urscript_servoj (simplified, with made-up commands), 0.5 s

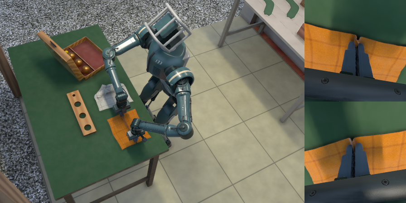R joints 82 -4 -105 82 -96 74 -5, 388 99 21, 0 1 -100, -100 -3 0, 3. L joints 78 68 -102 113 77 -71 -41, 384 313 22, 0 -1 -100, 100 2 0, 2. Torso joints 386. Base. Camera 789 1070 1748, -31 -47 -83, -89 45 8
right: servoj([1.4270, -0.0630, -1.8357, 1.4237, -1.6774, 1.2910, -0.0824])
right: rq_move(248)
left: servoj([1.3688, 1.1942, -1.7734, 1.9755, 1.3498, -1.2380, -0.7238])
left: rq_move(249)
set_torso([0.386])
set_base([0.000, 0.000, 0.0000])

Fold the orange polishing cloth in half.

right: servoj([1.5786, -0.0273, -1.7025, 1.3684, -1.5346, 1.4423, -0.2252])
right: rq_move(242)
left: servoj([1.5684, 1.1388, -1.6847, 1.9350, 1.5296, -1.4604, -0.7308])
left: rq_move(255)
